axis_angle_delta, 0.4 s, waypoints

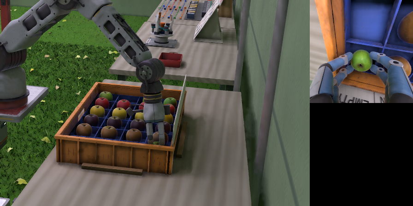R 928 -283 72, 15 -15 -98, -14 98 -17, 39, tips 18 -27 146, 18 27 147, -18 29 146, -18 -28 146. Base. Camera 1075 -1787 797, -10 93 -35, 99 13 6

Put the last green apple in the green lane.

position: 0.0 0.0 1.1; rotation: -0.41 -0.42 -0.81 0.3; gripper: 2.1; thumb: 0.0 2.0 -0.7; index: 0.0 -2.7 -1.0; middle: 0.0 -2.8 -1.0; ring: 0.0 2.6 -0.9
base: 0.0 0.0 0.0
